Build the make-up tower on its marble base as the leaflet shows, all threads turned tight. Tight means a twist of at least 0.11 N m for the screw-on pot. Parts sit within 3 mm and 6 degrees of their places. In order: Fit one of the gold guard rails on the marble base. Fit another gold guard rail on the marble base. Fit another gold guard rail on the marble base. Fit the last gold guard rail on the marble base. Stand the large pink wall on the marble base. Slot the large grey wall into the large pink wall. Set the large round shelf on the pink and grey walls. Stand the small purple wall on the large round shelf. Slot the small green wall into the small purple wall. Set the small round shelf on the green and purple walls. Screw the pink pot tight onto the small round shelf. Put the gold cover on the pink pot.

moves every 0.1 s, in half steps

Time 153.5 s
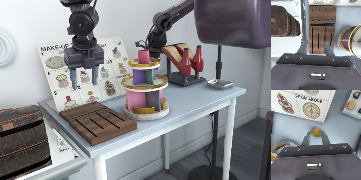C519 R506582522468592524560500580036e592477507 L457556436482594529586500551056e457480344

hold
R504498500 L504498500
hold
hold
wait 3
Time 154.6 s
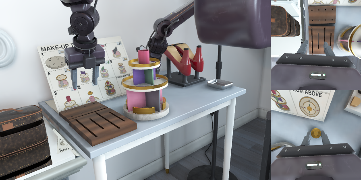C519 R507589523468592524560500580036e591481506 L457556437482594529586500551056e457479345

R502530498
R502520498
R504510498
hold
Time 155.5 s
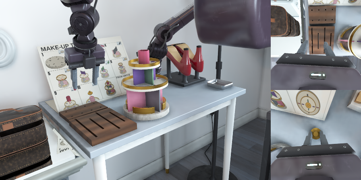C519 R506593523468592524560500580019e590485505 L457556437482594529586500551056e457479345

hold
hold
R502494498
R502468500
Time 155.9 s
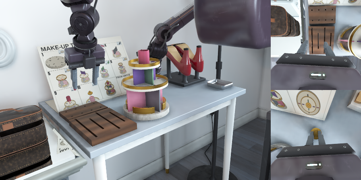C519 R506592523468592524560500580015e590484506 L457556437482594529586500551056e457479345

R502436500
R504406498
R504386496e518432505
R503376490e516424499
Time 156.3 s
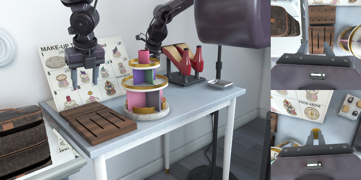C519 R507574523467591524560500580015e595473507 L457556437482594529586500551056e457479345

R501376482
R503382468
R504386454
R503396436
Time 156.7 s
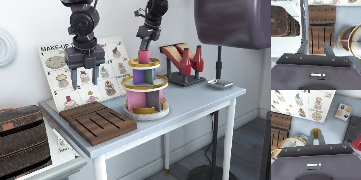C519 R507545515467591524560500580015e599458506 L457556437482594529586500551056e457479345

R503410420
R502428404
R503444392e474460476
R503454388
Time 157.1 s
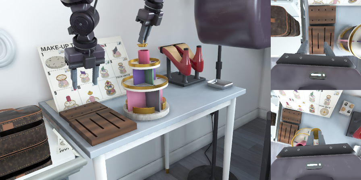C519 R507530493468591524560500580015e597448502 L457556437482594529586500551056e457479345

R503462392
R504474406e464474469
R504486426e469466465
R504502456e478478476
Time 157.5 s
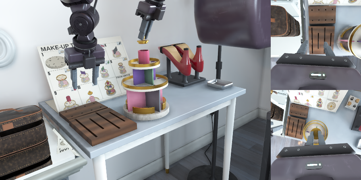C519 R507526474468592524560500580015e590441495 L457556437482594529586500551056e457479345

R504514480
R502514494
hold
hold
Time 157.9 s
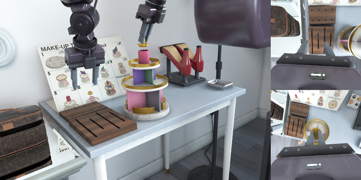C519 R507528473468592524560500580015e589441494 L457556437482594529586500551056e457479345

hold
hold
hold
hold
R504508498500502500500
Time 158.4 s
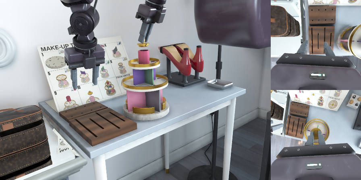C519 R507528473468592524560500580015e588441494 L457556437482594529586500551056e457479345

R504516498
R502516498500502502500
R502514500
R504516500
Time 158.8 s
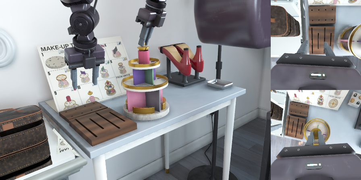C519 R507532473468592524561501579015e587443495 L457556437482594529586500551056e457479345

R504514500
R502506498
R502500498
R502500498500500500500
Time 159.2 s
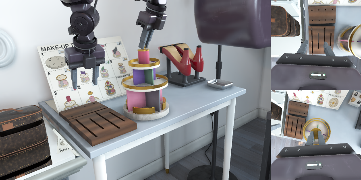C519 R507534473468591524561501579015e587444495 L457556437482594529586500551056e457479345

hold
R502500498500500500522
hold
hold
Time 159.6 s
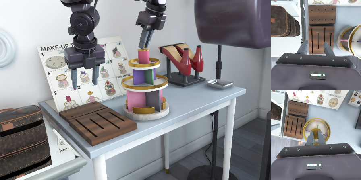C519 R507534473468592524561500579015e586444495 L457556437482594529586500551056e457479345

hold
hold
hold
R504494500
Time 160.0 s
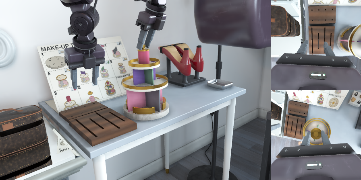C519 R507534473468592524561500579037e586444495 L457556437482594529586500551056e457479345

R504474500
R510452503
R535438513
R562438523
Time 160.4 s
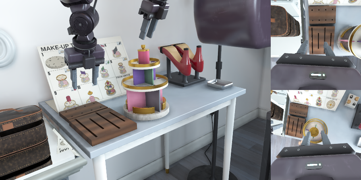C519 R511523475468591524561500579037e592440495 L457556437483594529586500551056e457479345

R588460533e593482522
R597486538
R595500538
R585508535
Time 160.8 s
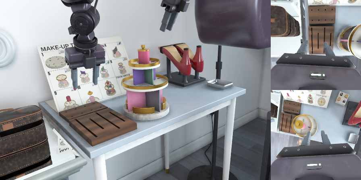C519 R531520483467591524561501579037e614439501 L458556437482594529586501550056e457479345

R570512528
R556516521
R539516513
R521516508
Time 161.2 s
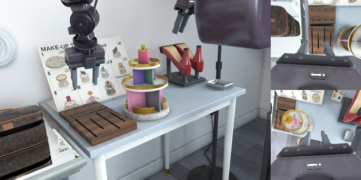C519 R542524488468591524561501579037e627443503 L457556437482594529586500551056e457479345

hold
R504502498
Re498494498
hold
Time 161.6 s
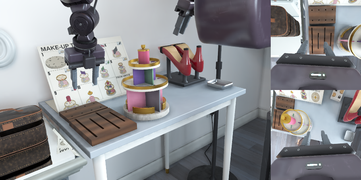C519 R542525488468592524561500579037e628444503 L457556437482594529586500551056e457479345

hold
hold
hold
hold
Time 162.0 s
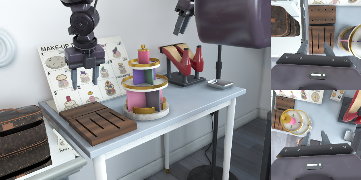C519 R542525488468592524561500579037e628443503 L457556437482594529586500551056e457479345

hold
hold
hold
hold
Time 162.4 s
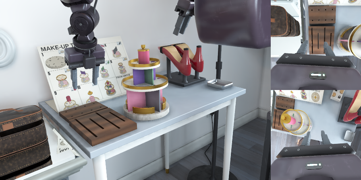C519 R542525488468592524561500579037e628443503 L457556437482594529586500551056e457479345

done
